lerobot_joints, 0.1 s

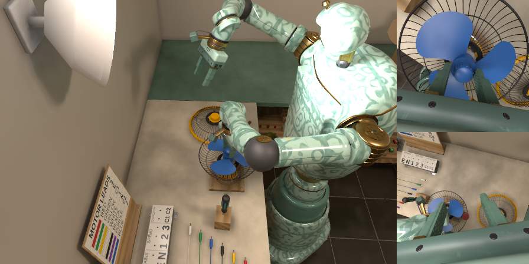R joints 116 34 -80 104 -123 110 17, 483 -102 1275, 40 15 -91, 34 -94 0, 60. L joints 104 12 -113 104 -109 80 -94, 390 15 994, 1 1 -100, 32 -95 -1, 42. Torso joints 392. Base. Camera 552 761 1964, -4 -66 -75, -100 8 -2
{"right_j1.pos": 115.7, "right_j2.pos": 33.7, "right_j3.pos": -80.4, "right_j4.pos": 104.4, "right_j5.pos": -123.0, "right_j6.pos": 110.3, "right_j7.pos": 16.8, "right_grip.pos": 55, "left_j1.pos": 104.1, "left_j2.pos": 11.7, "left_j3.pos": -113.2, "left_j4.pos": 104.4, "left_j5.pos": -109.3, "left_j6.pos": 80.3, "left_j7.pos": -93.8, "left_grip.pos": 38, "t1.pos": 392.3, "forward.pos": 0.0, "left.pos": 0.0, "turn_left.pos": 0.0}

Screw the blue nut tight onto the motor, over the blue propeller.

{"right_j1.pos": 115.7, "right_j2.pos": 33.7, "right_j3.pos": -80.4, "right_j4.pos": 104.4, "right_j5.pos": -123.0, "right_j6.pos": 110.2, "right_j7.pos": 16.8, "right_grip.pos": 55, "left_j1.pos": 102.1, "left_j2.pos": 12.4, "left_j3.pos": -111.1, "left_j4.pos": 104.1, "left_j5.pos": -111.4, "left_j6.pos": 82.9, "left_j7.pos": -67.9, "left_grip.pos": 38, "t1.pos": 392.3, "forward.pos": 0.0, "left.pos": 0.0, "turn_left.pos": 0.0}
